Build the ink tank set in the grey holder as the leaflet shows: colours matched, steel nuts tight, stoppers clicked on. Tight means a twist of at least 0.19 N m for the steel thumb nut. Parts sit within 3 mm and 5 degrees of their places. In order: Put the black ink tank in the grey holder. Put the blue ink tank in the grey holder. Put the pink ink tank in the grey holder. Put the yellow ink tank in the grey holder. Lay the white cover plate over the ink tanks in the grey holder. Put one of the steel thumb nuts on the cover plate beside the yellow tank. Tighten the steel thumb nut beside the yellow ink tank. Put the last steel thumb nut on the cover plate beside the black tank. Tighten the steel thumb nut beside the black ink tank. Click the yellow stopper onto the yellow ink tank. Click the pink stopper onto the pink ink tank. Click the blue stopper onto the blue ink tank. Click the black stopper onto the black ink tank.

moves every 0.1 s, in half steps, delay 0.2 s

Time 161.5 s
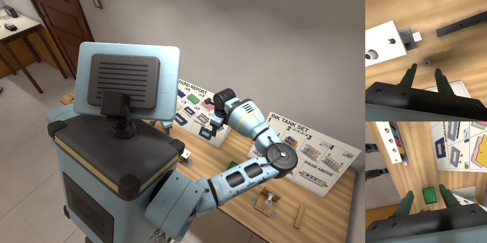C550 R544690397499600500557501582065e577641328 L473743435500600500458500591046e398675451

hold
R502498501
hold
R500500500
L500510500500500500503
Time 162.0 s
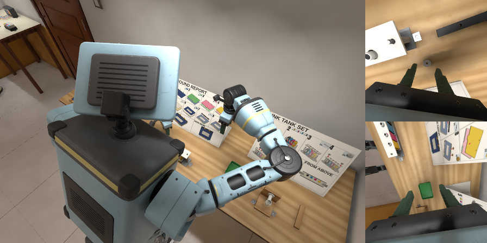C550 R551685397499600500557501582065e578640325 L473743435500600500458500591046e398675451

L499526502
L499540504500500500491
L500542504
L499538502500500500493
L500532500
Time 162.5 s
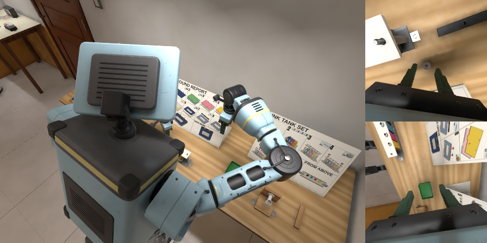C550 R551685397499600500557501582065e578640325 L473750435500600500458500591040e399678450

L500522500
L500510500
hold
hold
L500500500500500500470
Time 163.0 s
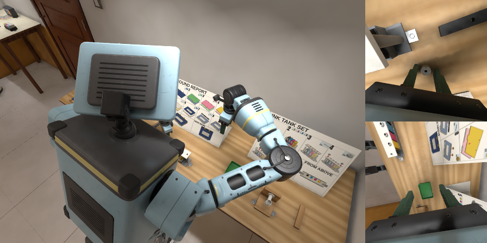C550 R551685397499600500557501582065e578640325 L473755435500600500458500591038e399681449

hold
hold
hold
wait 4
L501476498
L504452495500496500500
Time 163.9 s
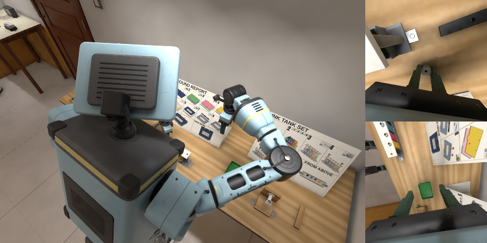C550 R551685397499600500557501582065e578640325 L473755435500600500458500591024e399681449

L518434475500480500500e516474508
L531428450500464500500
L544420433500452500500
L549422424499446502500
L554428418499442502500
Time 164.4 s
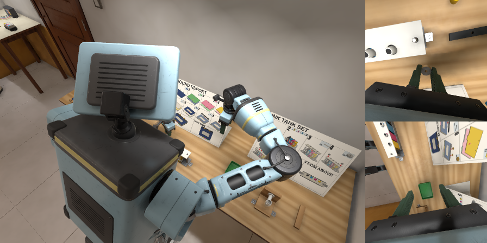C550 R551685397499600500557501582065e578640325 L478740428500600501442500581024e402676450

L558438413497442501500e590494480
L562454408498440499500e596498471
L563470404500442500500
L559486409499448502500
L551494421498456499500
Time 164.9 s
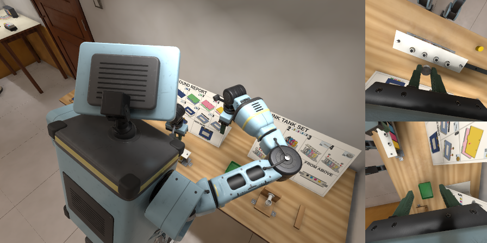C550 R551686397499600500557501582065e578640325 L493724405500600500408500540024e424675446

L537500441498466499500
L525500462500478500500
L513500481500490500500
hold
hold
